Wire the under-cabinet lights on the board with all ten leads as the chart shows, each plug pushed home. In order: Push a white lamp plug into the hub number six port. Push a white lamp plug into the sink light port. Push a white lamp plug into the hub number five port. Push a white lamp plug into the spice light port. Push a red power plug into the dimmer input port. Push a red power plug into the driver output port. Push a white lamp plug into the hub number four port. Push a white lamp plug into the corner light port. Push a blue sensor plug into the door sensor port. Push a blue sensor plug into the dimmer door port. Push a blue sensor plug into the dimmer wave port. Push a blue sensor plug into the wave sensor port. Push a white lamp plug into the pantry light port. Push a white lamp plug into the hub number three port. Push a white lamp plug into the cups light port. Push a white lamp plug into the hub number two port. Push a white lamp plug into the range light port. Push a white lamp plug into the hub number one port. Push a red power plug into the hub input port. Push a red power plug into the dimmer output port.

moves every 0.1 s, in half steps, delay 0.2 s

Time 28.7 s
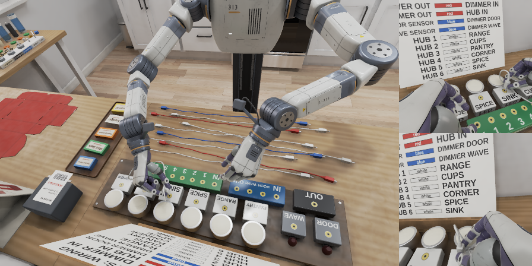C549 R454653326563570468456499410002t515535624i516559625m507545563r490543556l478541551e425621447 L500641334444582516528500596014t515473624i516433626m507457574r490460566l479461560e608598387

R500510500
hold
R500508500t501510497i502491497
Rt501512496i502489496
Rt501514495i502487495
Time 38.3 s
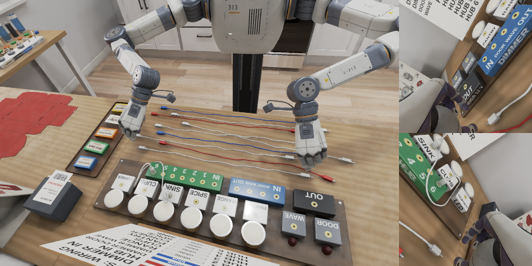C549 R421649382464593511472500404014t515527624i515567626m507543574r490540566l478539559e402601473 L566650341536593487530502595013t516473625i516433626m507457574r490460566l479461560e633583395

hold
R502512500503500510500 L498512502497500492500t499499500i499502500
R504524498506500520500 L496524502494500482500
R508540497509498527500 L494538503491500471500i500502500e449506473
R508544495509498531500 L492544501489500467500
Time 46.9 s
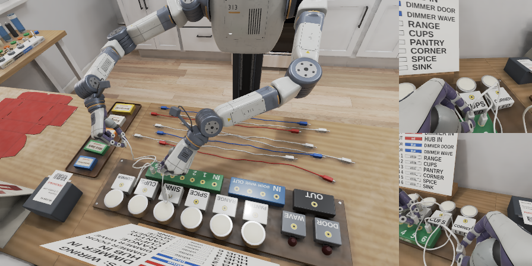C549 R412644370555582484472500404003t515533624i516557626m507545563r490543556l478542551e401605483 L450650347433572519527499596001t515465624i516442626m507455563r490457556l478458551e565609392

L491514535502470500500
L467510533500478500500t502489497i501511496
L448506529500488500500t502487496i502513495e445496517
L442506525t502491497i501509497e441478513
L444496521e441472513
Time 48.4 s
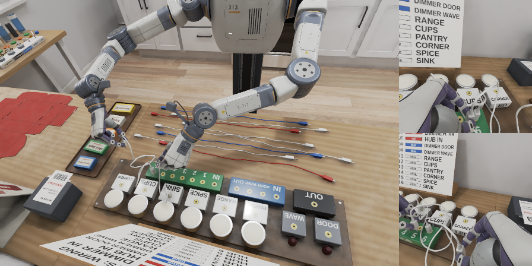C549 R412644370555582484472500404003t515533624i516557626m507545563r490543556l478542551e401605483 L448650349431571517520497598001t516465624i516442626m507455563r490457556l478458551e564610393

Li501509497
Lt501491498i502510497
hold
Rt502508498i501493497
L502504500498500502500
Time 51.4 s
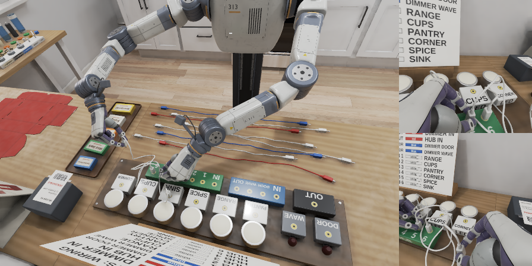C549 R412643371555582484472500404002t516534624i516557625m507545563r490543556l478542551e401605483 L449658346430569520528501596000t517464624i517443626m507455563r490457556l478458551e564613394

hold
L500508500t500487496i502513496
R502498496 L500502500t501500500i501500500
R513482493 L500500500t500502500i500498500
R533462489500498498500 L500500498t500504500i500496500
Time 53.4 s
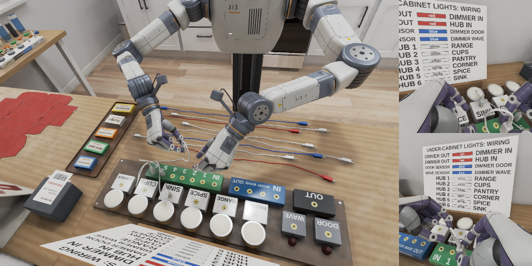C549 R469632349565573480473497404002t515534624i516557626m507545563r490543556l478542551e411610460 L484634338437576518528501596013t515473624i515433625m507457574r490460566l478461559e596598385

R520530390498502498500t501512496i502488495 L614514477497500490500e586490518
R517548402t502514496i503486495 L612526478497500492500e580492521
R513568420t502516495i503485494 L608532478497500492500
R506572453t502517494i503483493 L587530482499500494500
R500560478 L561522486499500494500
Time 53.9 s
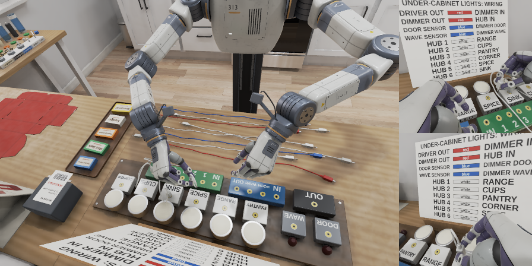C549 R475640324566572479473497404002t515534624i517557625m507545563r490543556l478542551e427613439 L512637332442580516528501596013t515473624i515433625m507457574r490460566l478461559e617596389

R495536494 L533512493
Rt502515495
R498504500t502517494i502481492
Rt501511496i501487495
Rt500507498i500491497
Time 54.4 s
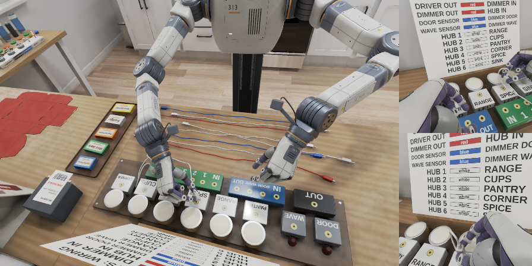C549 R476650320566572478473496404001t515535624i517557625m507545563r490543556l478542551e435617435 L522641330445582516528500596013t515473624i515433625m507457574r490460566l478461559e625597392

Rt501507498
R498502500500500498500
R498508502504500498500
R496516502506500495500
R496518500
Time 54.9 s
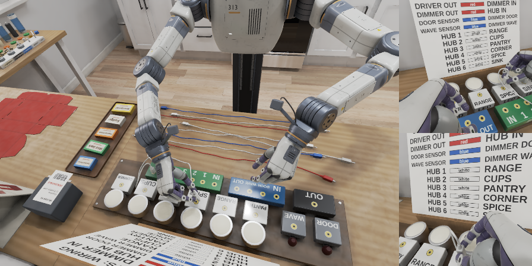C549 R475650320566572478473496404002t515534624i516557625m507545563r490543556l478542551e435617435 L522641330445582516528500596013t515473624i515433625m507457574r490460566l478461559e625597392

R496516500
R500512500t501510497i502489496
R500510500t501512497i502487496
R500510500t501513496i502486495
R498510500t502515495i503484494
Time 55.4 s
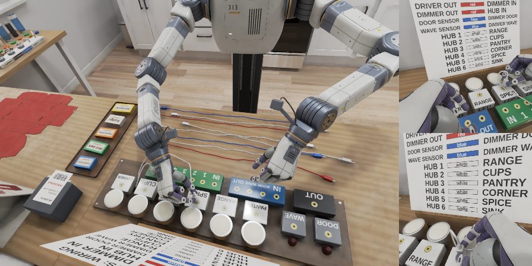C549 R475653320567571480473499404002t515534624i516557625m507545563r490543556l478542551e437618435 L522641330445582516528500596013t515473624i515433625m507457574r490460566l478461559e625597392

R500508500t502518494i503482493
Ri503481492
Rt502518494
hold
hold
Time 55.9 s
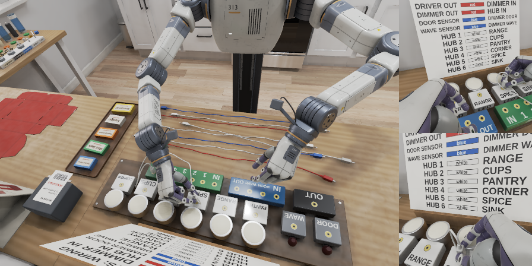C549 R475654320567571480473499404001t515534624i516556625m507545563r490543556l478542551e437619435 L522641330445582516528500596013t515473624i515433625m507457574r490460566l478461559e625597392

R500508500t503523491i505476489
R500512500t503525490i505475488
R500518500
R500520500
R500522500
R500524500
R500526500
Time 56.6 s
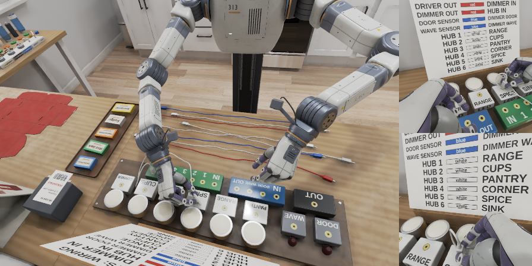C549 R475656320568571480473499404001t516534624i516556625m507545563r490543556l478542551e438620435 L522641331445582516528500596013t515473624i515433625m507457574r490460566l478461559e625597392

R500528500
Re500500500
hold
hold
hold
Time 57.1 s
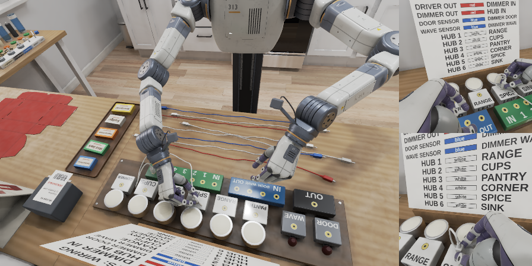C549 R475657320568570479473498404001t517534624i516556625m507545563r490543556l478542551e438620434 L522640331445582516528500596013t515473624i515433625m507457574r490460566l478461559e625597392

R502510502
R504498502
R504494500
R504492500
R502490500
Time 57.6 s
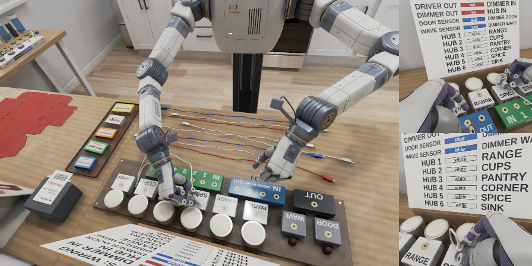C549 R475657320568571480473499404001t516534624i516556625m507545563r490543556l478542551e437619435 L522641330445582516528500596013t515473624i515433625m507457574r490460566l478461559e625597392

R502488500t501518494i503481493l500500499
R502486500t502515495i503484494
R500484500t502518494i503481492
R500480500t503521492i504478490
R498478500t504524491i505476489
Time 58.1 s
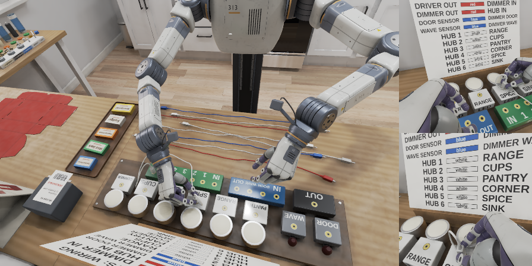C549 R475656320568571481473499404002t514534624i516556626m507545563r490543556l478542551e437619435 L522641330445582516528500596013t515473624i515433625m507457574r490460566l478461559e625597392

Rt504526490i505474488
Rt504526490
Rt503519494i503480492
Rt503512496i502487495
Ri497487495
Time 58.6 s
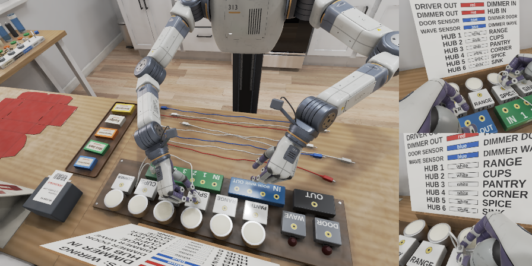C549 R475652320568571480473499404001t513535624i516556626m507545563r490543556l478542550e436617434 L522641330445582516528500596013t515473624i515433625m507457574r490460566l478461559e625597392

Rt505511497
hold
R498500502
R498500502
hold
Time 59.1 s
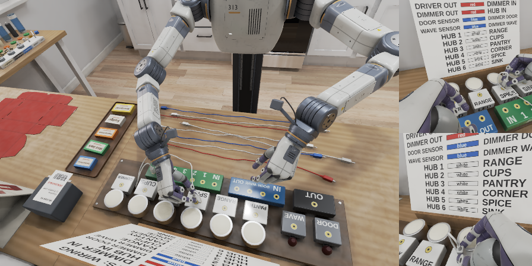C549 R475653320568571480473499404002t513534624i516556626m507545563r490543556l478542550e436617435 L522641330445582516528500596013t515473624i515433625m507457574r490460566l478461559e625597392

hold
hold
hold
hold
hold
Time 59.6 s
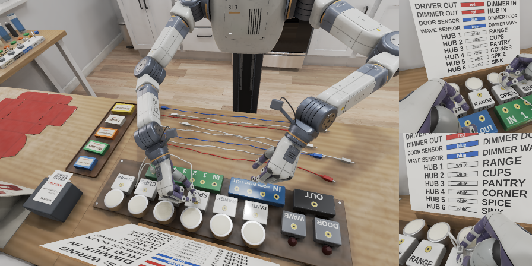C549 R475653320567571480473499404002t513534624i516556626m507545563r490543556l478542550e436618435 L522641330445582516528500596013t515473624i515433625m507457574r490460566l478461559e625597392

hold
R500500498505500493500
R502498496509502489500t503512497i502487496
R510498497i502488496
R518500502504500496500
R527502506
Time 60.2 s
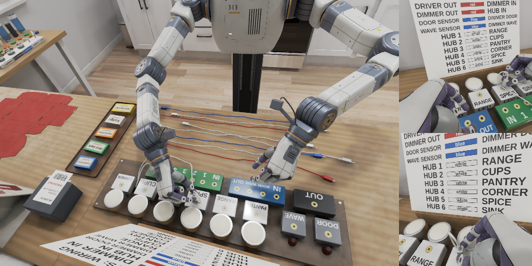C549 R475653320570569482473503404002t513534624i516556626m507545563r490543556l478542550e437617434 L522641330445582516528500596013t515473624i515433625m507457574r490460566l478461559e625597392

R531502507t503512497
R535500505i502489496
R529500505
R514498503
R494500499
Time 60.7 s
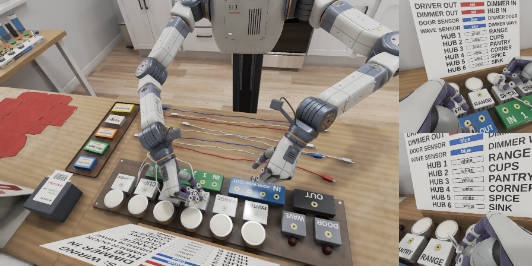C549 R482653321571568483473505404002t513533625i516556626m507545563r490543556l478542550e438618434 L522641330445582516528500596013t515473624i515433625m507457574r490460566l478461559e625597392

R475498494
R467498493
R463498493
R467498495
R478498498
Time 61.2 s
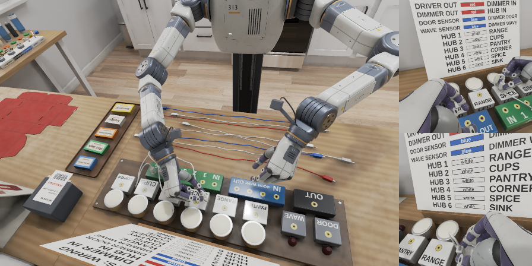C549 R480652320571568483473505404002t513533625i516556626m507545563r490543556l478542550e438618433 L522641330445582516528500596013t515473624i515433625m507457574r490460566l478461559e625597392

hold
R496500500
hold
hold
hold
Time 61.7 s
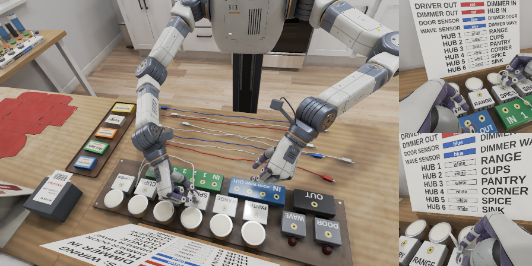C549 R475652320571568483473505404002t513533625i516556626m507545563r490543556l478542550e438617433 L522641330445582516528500596013t515473624i515433625m507457574r490460566l478461559e625597392

hold
R500500498
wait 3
R500498500502502498500
R498496500501502494500
R498500500
R498506500
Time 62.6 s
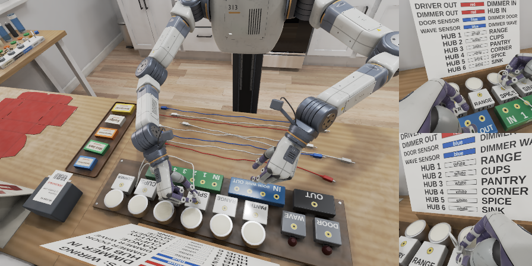C549 R475652319571568483472505404002t513533625i516556626m507545563r490543556l478542550e438617433 L522641330445582516528500596013t515473624i515433625m507457574r490460566l478461559e625597392

R500510500
R500510500502500500500
R500510500
R500510500
R500508500
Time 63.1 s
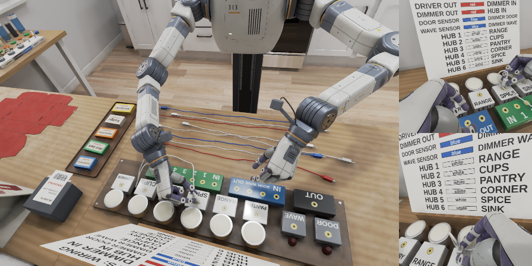C549 R475653319573567484472507404002t513533625i516556626m507545563r490543556l478542550e439618433 L522641330445582516528500596013t515473624i515433625m507457574r490460566l478461559e625597392

hold
hold
hold
L478502484500500504500
L453504466503500508500
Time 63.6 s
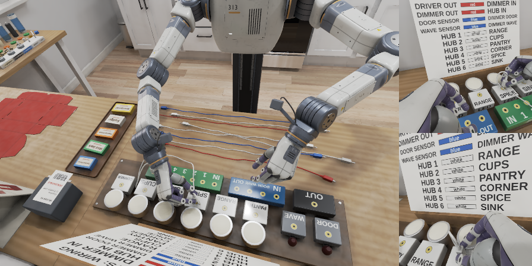C549 R475654319573567484472507404002t514533625i516556626m507545563r490543556l478542550e439618433 L522641330445582516528500596013t515473624i515433625m507457574r490460566l478461559e625597392

L423508447503502512500
L406512436503500514500
R500502500 L396518437503500512500
Rt502513496i502487496l500500501 L391524446503500510500
Rt502515496i502485495 L386536464501500508500
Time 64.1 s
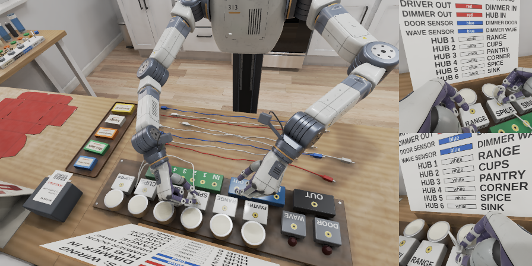C549 R475654319573567484472507404002t514533625i516556626m507545563r490543556l478542550e439618433 L508642320439577518528500596013t515473624i515433625m507457574r490460566l478461559e612600388

Rt502513496i502487495 L388546480500498504500
Rt502515495i502485494 L409544494e389514512
Rt503518495i503483494l501500500 L436536502e421506511
Rt503520494i503482493 L468520501
Rt503521493i504480492 L486510501
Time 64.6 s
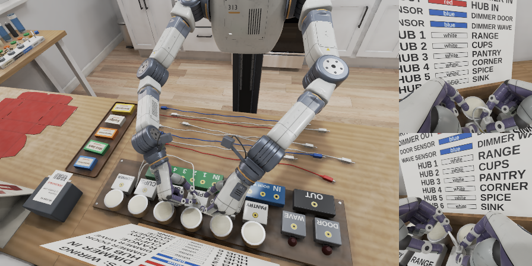C549 R475654319573567484472507404002t514533625i516556626m507545563r490543556l478542551e439618433 L483651314436574519528500596013t515473624i515433625m507457574r490460566l478461559e578607388

Rt503522492i504478491
Lt500495500i500503500
hold
Lt500495500i500503500
Rt503516495i502483494 Lt500496500i500503500
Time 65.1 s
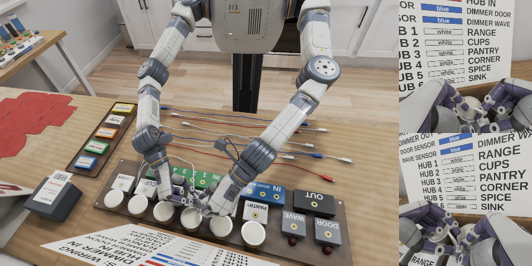C549 R475654319573567484472507404001t514534625i517556626m507545563r490543556l478542551e439618433 L481652314436574519528500596009t515470624i516435625m507457574r490460566l478461559e575607389

Rt502512497i501488496 Lt500496500i500503500
Rt502513496i502487495 Lt500496500i500504500
Rt503515496i503484495 Lt500496500i500504500
Rt503517495i503483494 Lt500496500i500504500
Rt502515495i502485494 Lt500496500i501504500
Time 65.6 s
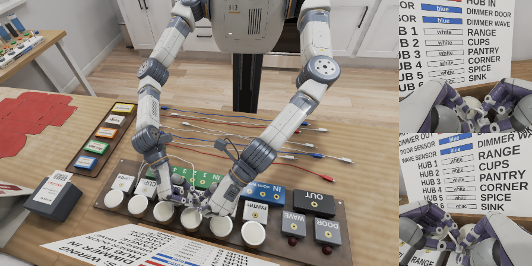C549 R475654319573567484472507404002t513533625i516556626m507545563r490543556l478542551e439618433 L481652314436574519528500596001t515465624i516440625m507457574r490460566l478461559e575607389

Rt503518494i503482493 Lt500496500i501504500
Rt503520494i503481493 Lt500495500i501504500
Rt503518495i502483494 Li500504500
Rt502513497i501487496 Lt500495500i500504500
Rt503515496i503485495 L500500498t499495500i500505500
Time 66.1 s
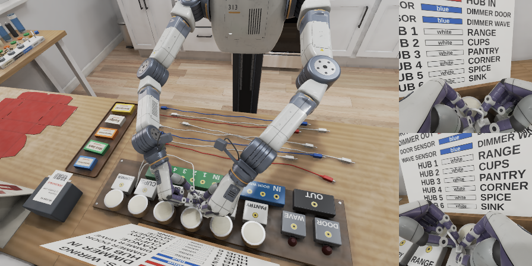C549 R475654319573567484472507404002t513534625i516556627m507545563r490543556l478542551e439618433 L481652314436574519528500596000t515459625i517445625m507457574r490460566l478461559e575607389

Rt503517495i503483494 Lt500494499i501506499
Rt503519494i503480493 Li501507498
Rt502514496i501486495 L500500500t500490497i501507498r500500499
Rt503516496i503484495 Lt501486495i502511496m500500497r500500497l501500498
Rt503519494i503483494 Lt501482494i502515494
